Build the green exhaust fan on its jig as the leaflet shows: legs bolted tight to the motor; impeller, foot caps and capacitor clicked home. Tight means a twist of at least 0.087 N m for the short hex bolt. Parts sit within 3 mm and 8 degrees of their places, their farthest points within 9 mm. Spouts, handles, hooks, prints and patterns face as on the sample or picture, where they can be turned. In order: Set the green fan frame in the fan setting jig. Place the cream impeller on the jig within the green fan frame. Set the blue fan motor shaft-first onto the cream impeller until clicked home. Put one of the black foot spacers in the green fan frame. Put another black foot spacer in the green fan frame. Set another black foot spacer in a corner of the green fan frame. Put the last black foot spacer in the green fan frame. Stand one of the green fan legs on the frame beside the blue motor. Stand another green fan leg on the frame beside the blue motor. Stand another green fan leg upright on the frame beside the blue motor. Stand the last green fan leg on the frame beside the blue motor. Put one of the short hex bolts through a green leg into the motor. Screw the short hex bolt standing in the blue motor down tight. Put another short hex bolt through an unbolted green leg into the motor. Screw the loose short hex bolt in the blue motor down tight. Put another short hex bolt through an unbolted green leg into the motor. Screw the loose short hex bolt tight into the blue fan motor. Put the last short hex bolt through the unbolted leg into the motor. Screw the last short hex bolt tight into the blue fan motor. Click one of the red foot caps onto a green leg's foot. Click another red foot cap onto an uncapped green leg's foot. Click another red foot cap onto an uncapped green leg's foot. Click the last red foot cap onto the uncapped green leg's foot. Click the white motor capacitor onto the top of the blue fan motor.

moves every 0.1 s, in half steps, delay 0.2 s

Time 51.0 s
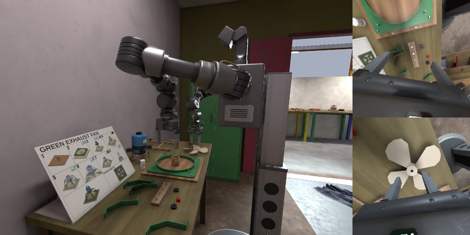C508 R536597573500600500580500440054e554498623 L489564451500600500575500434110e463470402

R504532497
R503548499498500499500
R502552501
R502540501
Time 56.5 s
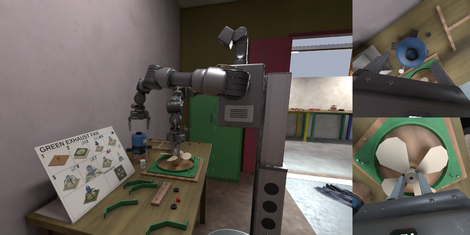C508 R498595505500600500579500439035e505498558 L437562531491598517587500550110e474482466

R500500500
hold
hold
hold
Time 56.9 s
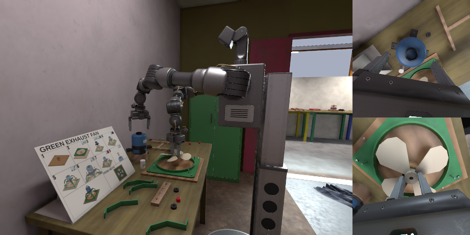C508 R498596505500600500580500439035e506499559 L437562531490598517587500550110e474482466

hold
hold
R500500500500500500513 L499516502
L497534505
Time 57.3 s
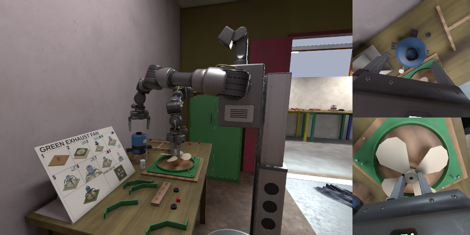C508 R498596505500600500579500439035e506499559 L437562531491598517587500550110e474482466

L498552508
L497560510
L496562512
L494558511499500502500
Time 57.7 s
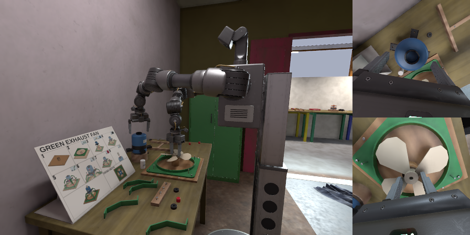C508 R498596505500600500579500439048e506499559 L437566531491598517587499549110e474486468

L495542509
L498524504
L499508502
hold
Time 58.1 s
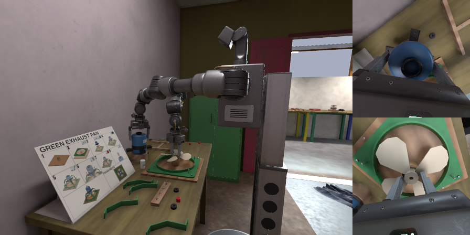C508 R498596506500600500579500439048e506499559 L436579534490598517587500549110e478494473

hold
L500500500500500500460
L500500500500500500460
L500500500500500500460
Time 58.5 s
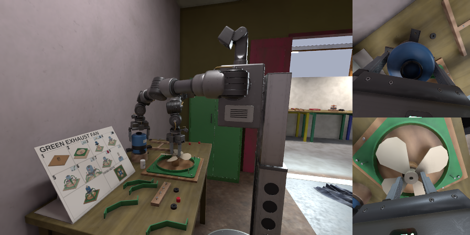C508 R498596505500600500579500439048e506499559 L436580534490598517587500549110e478495474

L500500500500500500490
L500500500500500500490
L500500500500500500490
hold
hold
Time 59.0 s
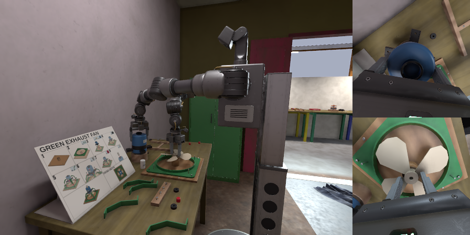C508 R498596505500600500579500439048e506499559 L436580534490598517587500549096e478495474

hold
hold
hold
hold
